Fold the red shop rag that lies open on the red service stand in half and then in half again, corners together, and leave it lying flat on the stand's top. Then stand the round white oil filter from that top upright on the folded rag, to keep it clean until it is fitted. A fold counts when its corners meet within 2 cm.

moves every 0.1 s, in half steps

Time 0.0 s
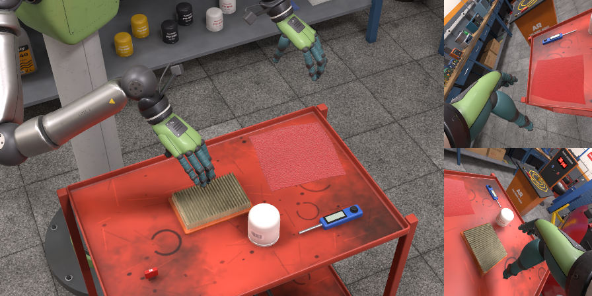C547 R478780496499600500581501441096t515488623i521606624m504606625r487607622l472604602e381767502 L544782580499600500419500558096t515512623i521394624m504394625r487393622l472396602e506773668

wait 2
Li501500500r500511501l500502501
Li502500500m501500500r500542494l502524507
Lm502500500r502564467l506554496
Lr503552448l507561468
Li501500500r502524456l505540455
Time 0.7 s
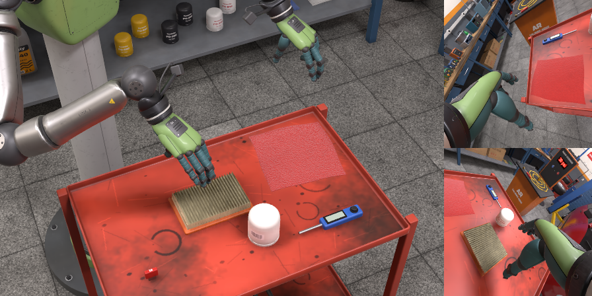C547 R478780496499600500581501441096t515488623i521606624m504606625r487607622l472604602e381767502 L544782580499600500419500558096t515512623i523394624m506394625r489457592l477450598e506773668

Ll501511465
Lr500500495l500499483
Li500502501r500499495
R489498493 L499508486500504500500t500494501i500509501m500506500l501500496
R475496482 L498522466500508500500t500489501i500514501m500512500
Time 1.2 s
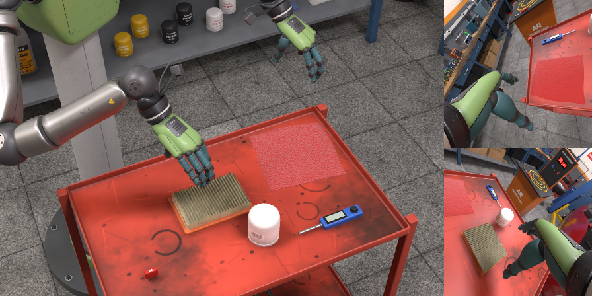C547 R477780496499600500581501441096t515488623i521606624m504606625r487607622l472604602e380767502 L544783579499600500419500559096t515511623i524398625m506395625r490460567l478461560e506773667

R456496469 L494536442500514500500t500489501i500512500m500512500
R441494460 L493548422500520500500t500487500i500510499m500512500
R435494456 L492556408500522498500t500487500i500511500m500512500
R441494458 L492556408500522498500t500487500i500512500m500512500
R454494467 L492556410500524500500t500487500i500513500m500512500
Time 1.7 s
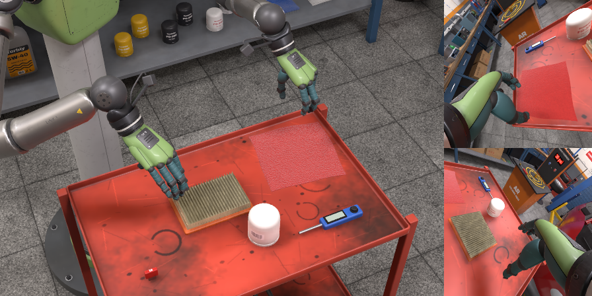C547 R463778485499600500581501441096t515488623i521606624m504606625r487607622l472604602e365764499 L542796559500600501431499572059t515491624i524418625m506415625r490460566l479461559e503774653

R466496476 L492560412498526500500t500489500i500512500m500512500
R481498485 L493566426498520498500t500490500i500505500m501512500
L495570452500510498500t500492500i500505500m501505500
R498500500 L496566474t500498500m500504500
L499552490t500497500
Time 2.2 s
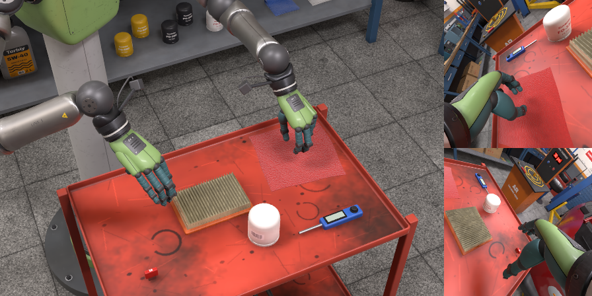C547 R458778482499600500581501441096t515488623i521606624m504606625r487607622l472604602e359762499 L541813542500600501442499582033t515477624i524430625m507429625r490460566l479461559e498776640

R500500500 L500532498t500494499i500503500m500505499r500500499
Lt500498500i501500500m500501500r501500500
Li500499500r501500500
Li500499500r500500501
Lr499500500
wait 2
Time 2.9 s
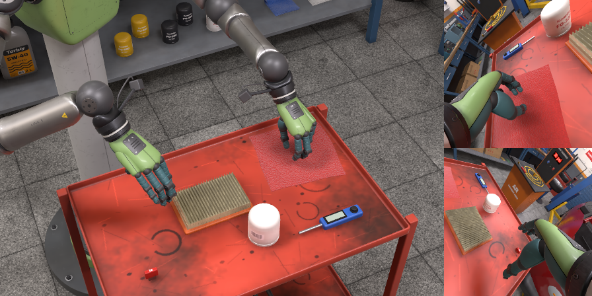C547 R458778482499600500581501441096t515488623i521606624m504606625r487607622l472604602e359762499 L541817542500600500442500581029t515475624i524431625m506431625r490460566l479461559e497777640

L500510500
L500528500
L500530500
L500516500
L500504500
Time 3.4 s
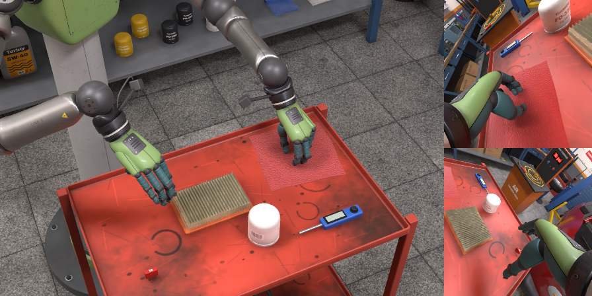C547 R458778482499600500581501441096t515488623i521606624m504606625r487607622l472604602e359762499 L541822542500600501442500581029t515475624i524431625m506431625r490460566l479461559e496778640

L500502500
L502504500
hold
L494504498
L486504495500498500500i500499500
L475504490500494500500m500499500
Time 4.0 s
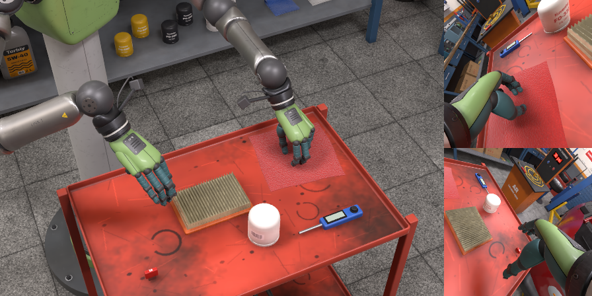C547 R458778482499600500581501441096t515488623i521606624m504606625r487607622l472604602e359762499 L540822542500600500442500581029t515475624i524431625m506431625r490460566l479461559e495779640

L469504486500494500500
L469504486500494500500t501501500
L475504490500494500500
L484504493
hold
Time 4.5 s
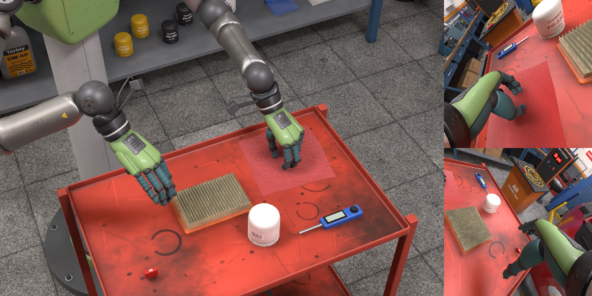C547 R458778482499600500581501441096t515488623i521606624m504606625r487607622l472604602e359762499 L534822539501600500437501578030t514475624i524431625m506430625r490460566l479461559e493781638

hold
L500498500t502502500i500498500m500499500
L500484498t502509500i500492500m500493500
L504468496t501514500i500487500m500488500
L517470487500508500500t499515500i500485500m500485500
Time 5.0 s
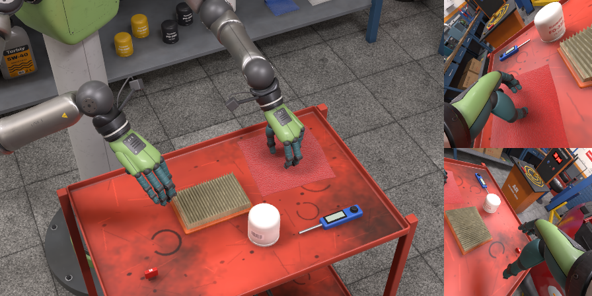C547 R458778482499600500581501441096t515488623i521606624m504606625r487607622l472604602e359762499 L534818538501600500438501579049t516485624i524421625m506422625r490460566l479461559e493780637

L530482474500520502500i500490500
L538492467502526502500
L542498465500528500500
L544502465500528500500
L542504465500526500500
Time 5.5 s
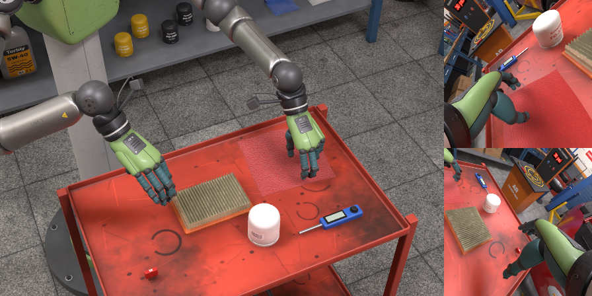C547 R458778482499600500581501441096t515488623i521606624m504606625r487607622l472604602e359762499 L545817529499600501459499591064t515493624i524414625m506414625r490460566l479461559e497768626

L532502472500520500500
L523502480500514500500
L511502491500508498500
L504502498
hold
hold
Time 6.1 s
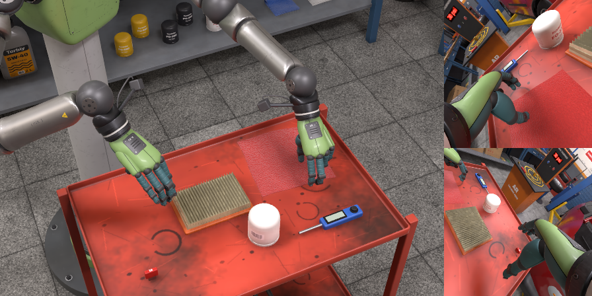C547 R458778482499600500581501441096t515488623i521606624m504606625r487607622l472604602e359762499 L550817525500600501468499595064t515493624i524414625m506414625r490460566l479461559e496759616

hold
hold
L502510502
L504530502498502502500
L504534500498504502500
L502520498
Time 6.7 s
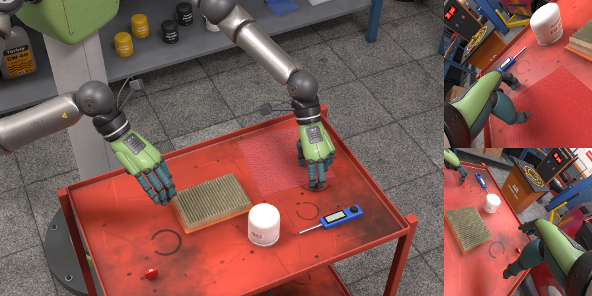C547 R458778482499600500581501441096t515488623i521606624m504606625r487607622l472604602e359762499 L550822525499600500469500595064t515493624i524414625m506414625r490460566l479461559e495757614

L500510500
L498510502
hold
L498512502500500500500
L498510504t500496500i500501500m500501500
L498510506t501491500i500504500m500503500r500500499
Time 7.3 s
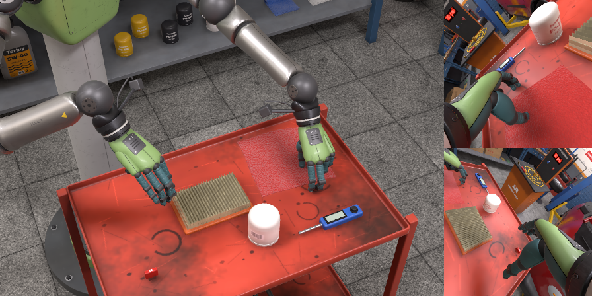C547 R458778482499600500581501441096t515488623i521606624m504606625r487607622l472604602e359762499 L550822525500600500469500595065t515494624i524414625m506415625r490460566l479461559e495757613

L499510508t501487500i500506500m500506500r500500497l500500497
L497510510t501483499i500507500m500507499l501500497
L497510510t501487500r500500497
L497510510t501486498i499507499m500506499r500500497l501499498
L497510510t501492499m500505500l500500498
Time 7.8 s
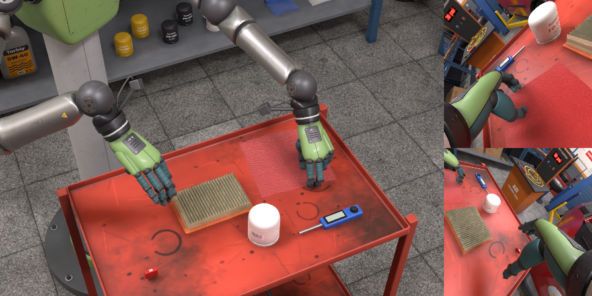C547 R458778482499600500581501441096t515488623i521606624m504606625r487607622l472604602e359762499 L550822527500600500469500595044t515480624i524421625m506422624r490460563l479461556e496760617

L499510508t501489499i500507500m500507500r500500497l500500498
L499510508t501491499i500507500m500506500r500500497l500500498
L497510510t501492499i500507500m500506500l500499498
L497510510t501493498i500508499m500506499r500499497l500499498
L497512512t500495499i500508499m500505499l500499498
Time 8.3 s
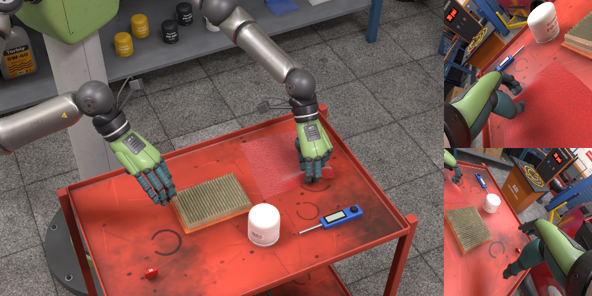C547 R458778482499600500581501441096t515488623i521606624m504606625r487607622l472604602e359762499 L549823528500600499469501595023t516468622i523428625m506431624r490460559l478460553e496763620

L497512512t500495499i500507499m500504499
L497510512i499506500m500503500r500499499l500499499
L497510512t500497500i499505500m500503500
L497512512t500497500i499505499m500503500r500498499
L499512512t500497500i500506499m500503500
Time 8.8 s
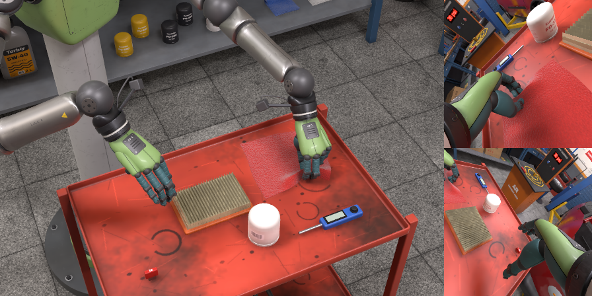C547 R458778482499600500581501441096t515488623i521606624m504606625r487607622l472604602e359762499 L549823530500600498469501595010t516461621i523434625m506437623r490458556l478459551e497766623

L499512512t500497500i500506499m500503500
L497512512
L497512512t500497500i500505500m500503500
L497512510t500497499
Lt500497499i500505499m500503499
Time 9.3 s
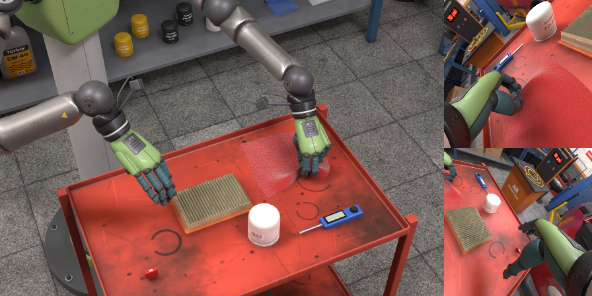C547 R458778482499600500581501441096t515488623i521606624m504606625r487607622l472604602e359762499 L548823531500600498469501595002t516457621i523439624m506441623r490457556l478458551e497767625

Lt500497499i499505499m500503499
hold
hold
L499494512500502500500t500496499i500505499m500503500
L496488524498504498500
L492478531494504496500
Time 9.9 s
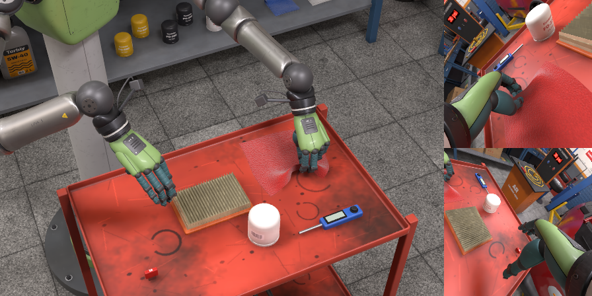C547 R458778482499600500581501441096t515488623i521606624m504606625r487607622l472604602e359762499 L548821534500600498471502596000t516458621i523442624m506443624r490457556l478458551e498769629

L488474535490504497500t500494499i499504499m500504499
L491472539486502495500t500494498
L489480545484500495500i499505499
L487488545486500497500t500493498m499505498
L487498547490500499500i499506498
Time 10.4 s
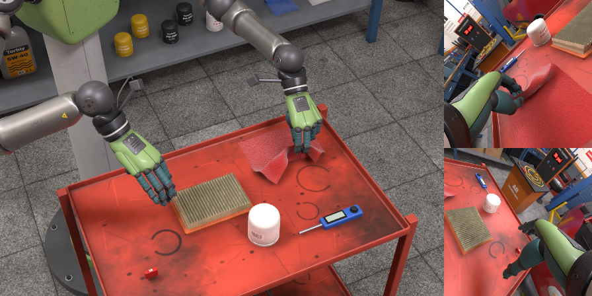C547 R458778482499600500581501441096t515488623i521606624m504606625r487607622l472604602e359762499 L545815544505599485473515595000t516458622i523442625m506443624r490457556l478458551e498779648

L489510543
L491518539502500502500m500505498
L492520531506500502500i499506498
L493520520508500503500
Lt500492497m500506497
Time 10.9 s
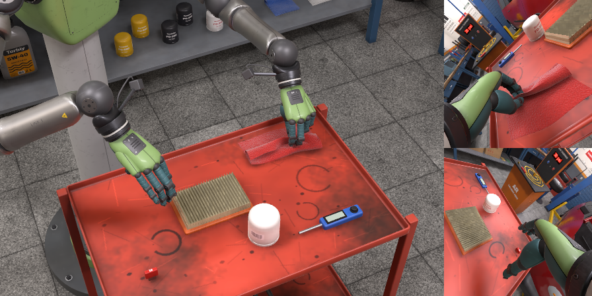C547 R458778482499600500581501441096t515488623i521606624m504606625r487607622l472604602e359762499 L542819554504599487472514595000t516458623i523443625m506443625r490457556l478458551e497783657

L500504502i500506498
hold
L500500500
hold
hold
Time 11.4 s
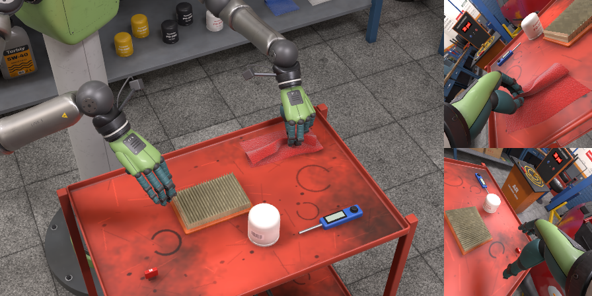C547 R458778482499600500581501441096t515488623i521606624m504606625r487607622l472604602e359762499 L542820554503599488472513595000t516458623i524443625m507444625r490457556l478458551e497783657

hold
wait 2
L502502496506502502500t500491497
L502506494512502503500t500496498i499503499m499502499r500500501l500500501
L500506496516502503500t499507500i499496500m500495500r500501504l500501503
L498504502518500503500t499516502i500489501m500488501r500502508l500501505
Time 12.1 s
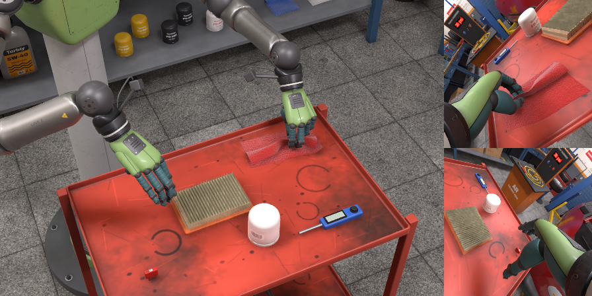C547 R458778482499600500581501441096t515488623i521606624m504606625r487607622l472604602e359762499 L542821554502600495473505596002t516459623i523442625m506443624r490458557l478459552e498780653

L497502508516500505500t499517502i500488501m500488501r500501505l501502507
L493502514514500505500
L487502521514500503500t500505500r500500502l501501503
L485500523514500503500
L483500521512500503500l500500501
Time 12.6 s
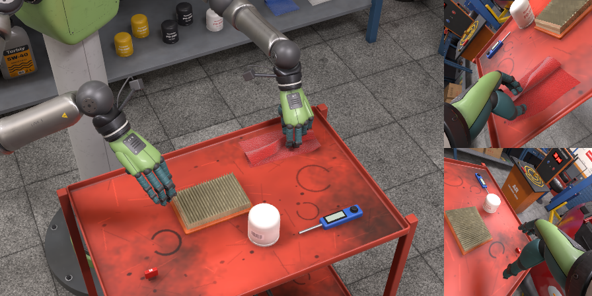C547 R458778482499600500581501441096t515488623i521606624m504606625r487607622l472604602e359762499 L539821558498600509473490596030t515475624i523430626m506431625r490459564l479461559e500778652

L483502517508500503500r500500502
L489502511504500502500
Li500501499
L498502502502500500500
hold
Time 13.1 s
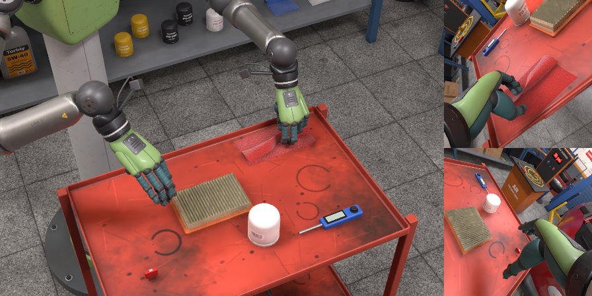C547 R458778482499600500581501441096t515488623i521606624m504606625r487607622l472604602e359762499 L537821561497599513473486595030t515476624i523431625m506431625r490459566l479461560e500779654

Li501500500
hold
L502502498t500501500m500499500
L502502496
L503502492i500499501
L505502486i500498501m500498500
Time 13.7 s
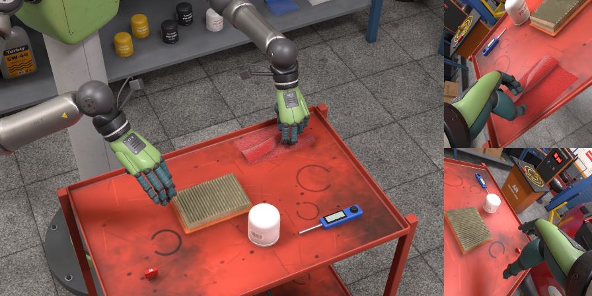C547 R458778482499600500581501441096t515488623i521606624m504606625r487607622l472604602e359762499 L537821560497599514473486595030t515476624i524432625m506431625r490459566l479461560e500778652

L507502482
L509502477
L511502477i500496501
L509502481
L505498488i500498500
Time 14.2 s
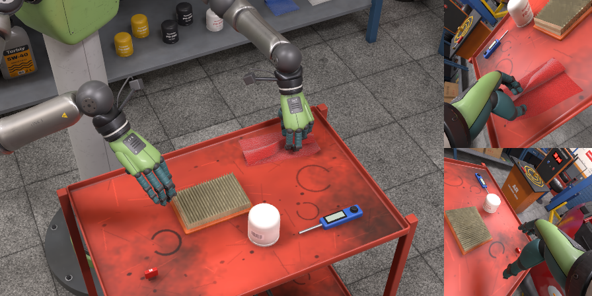C547 R458778482499600500581501441096t515488623i521606624m504606625r487607622l472604602e359762499 L539821555497599514473486595031t515476624i524432625m506430625r490459566l479461560e500776646

L504486494t500495500i500501500m500502500l500500499
L497472492t500497500i500504500m500503500l501500500
L487464481496494498500t500492500i500509500m500508500
L474470466492488499500t500490500i500510500m500511500
L465484454490486497500t500497500i500501500m500501500
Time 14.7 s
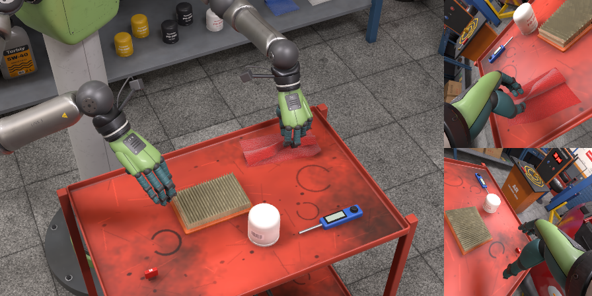C547 R458778482499600500581501441096t515488623i521606624m504606625r487607622l472604602e359762499 L537815550497599511469489594016t515469624i524439625m506437625r490459566l479461560e500775644

L461496451488484495500t500501500i500501500m500501500
L459502449488482497500t500498500i500502500m500504500
L463506454488484497500t500496499m500503499
L478514469t500499500i500501500m500501500
L489520487t500499500i500501500m500499500
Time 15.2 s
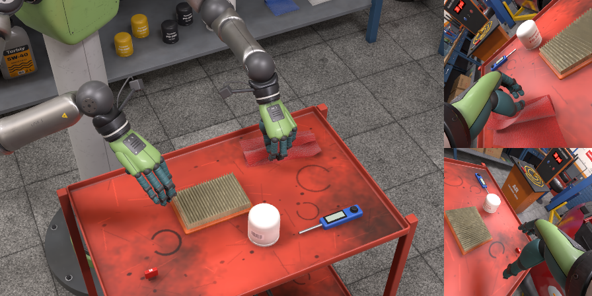C547 R458778482499600500581501441096t515488623i521606624m504606625r487607622l472604602e359762499 L528815538499600501457499590009t515465624i524442625m506441625r490459566l479461560e494780639

L496512494500498500500t500496499i499503499m500503500r500500499l500500499
Lt500498500i500501500m500503500r500501500l499500500
Lt500497499i500502499m500501499
Lt500503501i500499501m500500501
Lt499500500i500501500m500501500l501500500
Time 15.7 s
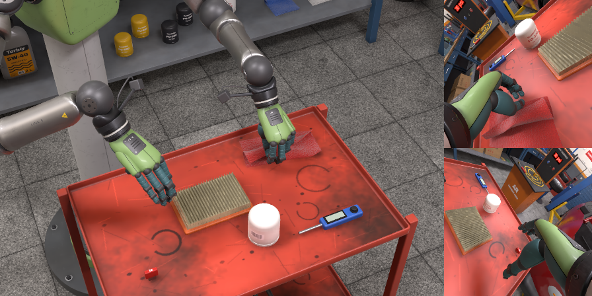C547 R458778482499600500581501441096t515488623i521606624m504606625r487607622l472604602e359762499 L527818537499600501456499590006t515463624i524444625m506442625r490460566l478461560e493780638

Lt500495498i499503499m500503499r500499498l501500499
Lt500499500i500499500m500501500r499500500l501500500
hold
Li501498501r500500501
hold
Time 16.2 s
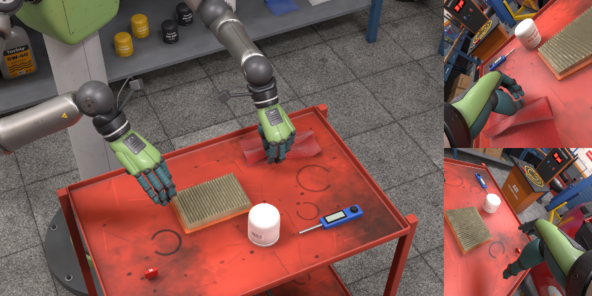C547 R458778482499600500581501441096t515488623i521606624m504606625r487607622l472604602e359762499 L527817537499600501456499590006t515463624i524442626m506443625r490460566l479461559e493780638

hold
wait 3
Lt500501500i500499500m500499500
L494506506500508500500
L489514513500516500500
L485520517500520500500
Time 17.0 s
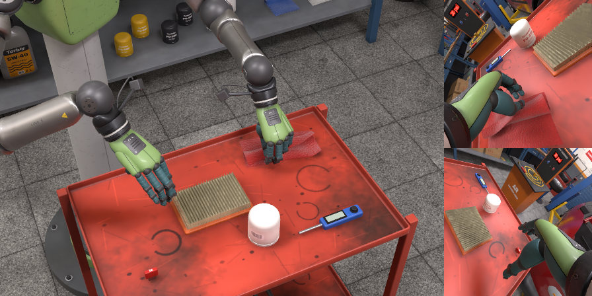C547 R458778482499600500581501441096t515488623i521606624m504606625r487607622l472604602e359762499 L526819538499600501461499592007t515464624i524442626m506442625r490460566l479461559e493781640

L485520517500522500500
L489514513500516500500
L496508504
L498504500500502500500t500501501
L500502500t500502501
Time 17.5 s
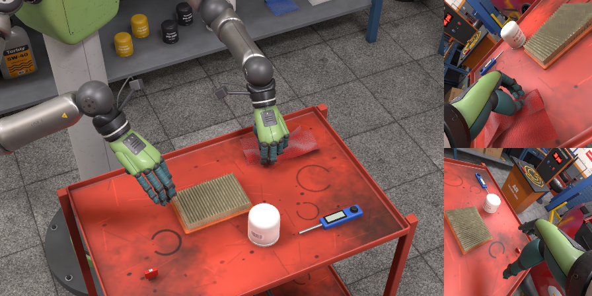C547 R458778482499600500581501441096t515488623i521606624m504606625r487607622l472604602e359762499 L524822541500600501472499596007t515463624i524442626m506442625r490460566l479461559e493782643

hold
L500504500
L502506498500498500500
L504506496500494500500t500503501
L506506494500490500500
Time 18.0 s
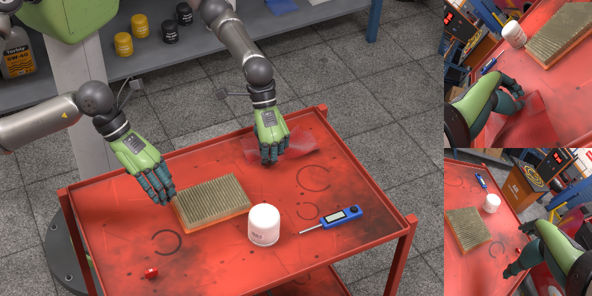C547 R458778482499600500581501441096t515488623i521606624m504606625r487607622l472604602e359762499 L524822540500600501471499596008t515465625i524442626m506442625r490460566l479461559e493782643

L507506489500488500500
L509506489500488500500
L509506491500490500500
L504506498500492500500t499501499i500497500m500497500
L500506502t499498499i500499500m500499500
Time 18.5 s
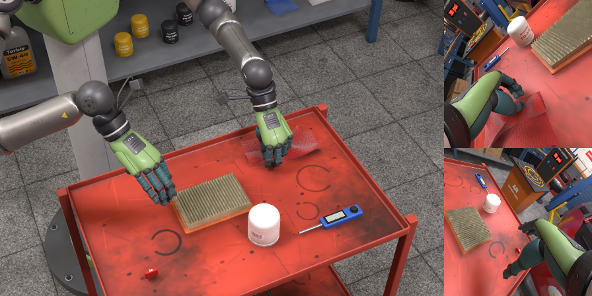C547 R458778482499600500581501441096t515488623i521606624m504606625r487607622l472604602e359762499 L526822538500600501462499592011t515468625i524442626m506441625r490460566l479461559e492782640

L498506504t500503499i500495500m500495500
L498504506t500501499i500499500m500499500
L499504508t500508500i500494500m500494500
L499504508t500505500i500499500m500499500
L496506506t500512501i500494500m500494500
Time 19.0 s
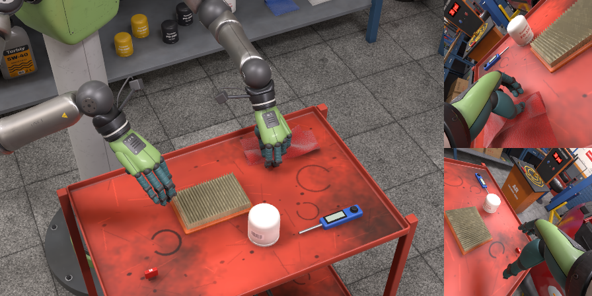C547 R458778482499600500581501441096t515488623i521606624m504606625r487607622l472604602e359762499 L525822540500600501461499592019t515470623i524436626m506436625r490460566l479461559e492783642

L496506506t500507501i500498500m500499500
L497506508t501513501i500493500m500493500
L497506508t501509501i500498500m500498500
L499506508t501514500i500494500m500493500
L499508508t501509500i500498500m500498500
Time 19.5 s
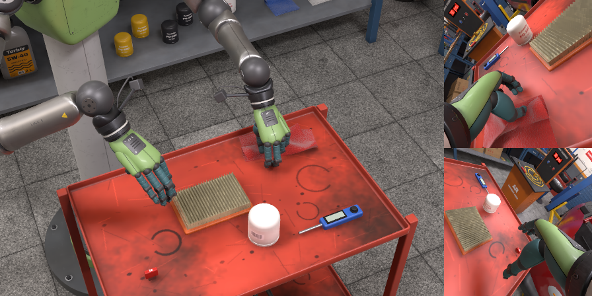C547 R458778482499600500581501441096t515488623i521606624m504606625r487607622l472604602e359762499 L524822541500600501461499592037t515481624i524429626m506429625r490460566l479461559e492783643

L497508508t501513500i500493500m500493500
L497506508t501509500i500497500m500498500
L497506508t501513500i500493500m500493500
L497506508t501508500i500498500m500497500
L497506508t501511500i499492500m500492500
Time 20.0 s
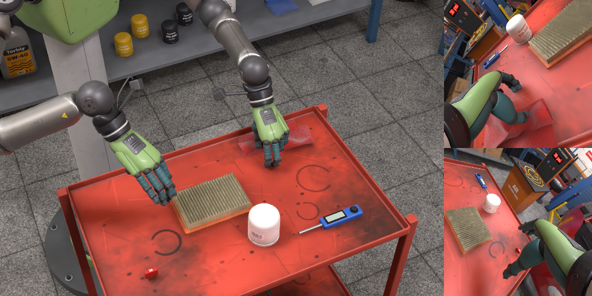C547 R458778482499600500581501441096t515488623i521606624m504606625r487607622l472604602e359762499 L524822543500600501461499592054t515492623i524422626m506422625r490460566l479461559e492784645

L497508508t500507500m500496500
L497506508t500510500i499489499m500493500
L497506508t500507500i500491499m500496500
L497508508t500509500m500493500
L497508508i500498500
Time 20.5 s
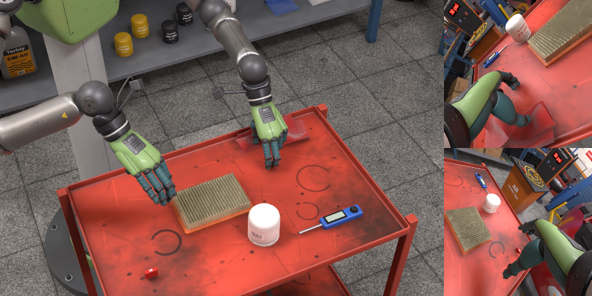C547 R458778482499600500581501441096t515488623i521606624m504606625r487607622l472604602e359762499 L523822544500600501461499592073t515500624i523410625m506414625r490460566l479461559e492785646

L497506508t501507500i500498501m500492500
L499506508t501504500
L499506508t501505499i500496500m500490500
L496506506t500503500m500491500
L496506506t500504500i500495500m500489500
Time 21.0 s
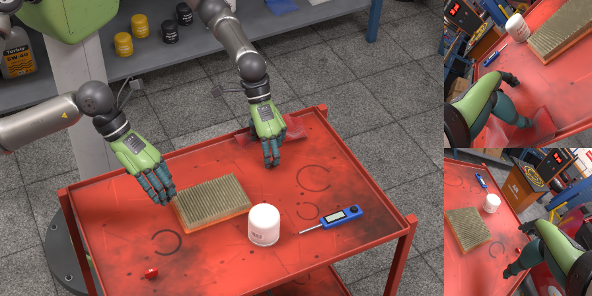C547 R458778482499600500581501441096t515488623i521606624m504606625r487607622l472604602e359762499 L522822546500600501461499592088t516508624i523406625m506403625r490460566l479461559e492785648

L496506506
L498506506t500501500
Lt499500500
Lt499499500m500501500
Lt499499500m500502500
Lt499498500m500503500
L500506502498500500500m500504500
L500504502492500499500t499497500m500504500
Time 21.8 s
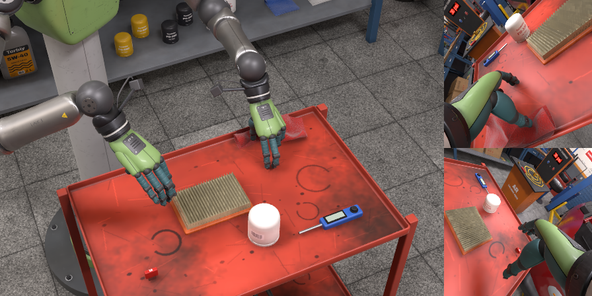C547 R458778482499600500581501441096t515488623i521606624m504606625r487607622l472604602e359762499 L522822547500600501461499592091t515507624i523403626m506399625r490460566l479461559e492786649

L500500500488500495500t499496500m500504500
L504502494t499495500
L507504487496500498500
L511506477t500494501
L512504473
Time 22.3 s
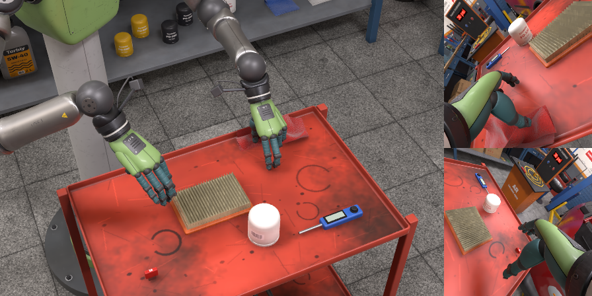C547 R458778482499600500581501441096t515488623i521606624m504606625r487607622l472604602e359762499 L523822544502600496461504592088t514505624i523403626m506403625r490460566l479461559e491786648

L512504467t500495501
L514504465
L512504467t501494501
L510502473
L507504480
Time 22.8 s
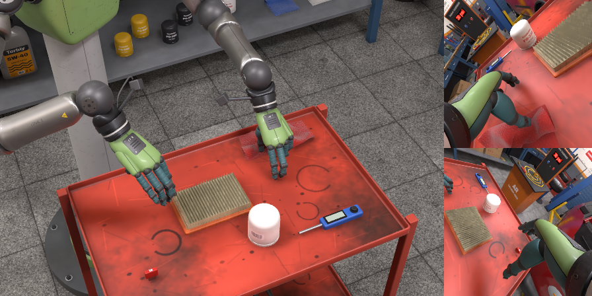C547 R458778482499600500581501441096t515488623i521606624m504606625r487607622l472604602e359762499 L526822537501600496461504592087t514504624i523403626m506403625r490460566l479461559e491783640

L505504488
L504504494t502495502
L500504496
hold
hold
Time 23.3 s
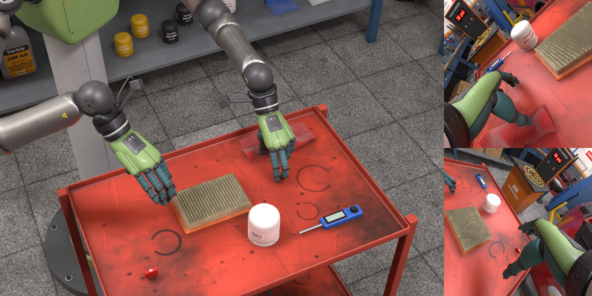C547 R458778482499600500581501441096t515488623i521606624m504606625r487607622l472604602e359762499 L527822534502600496461505592086t515504625i523403626m506403625r490460566l479461559e492782638

L501504492
L505504484
L508506475t501496500
L510504473
L510504473t501496500
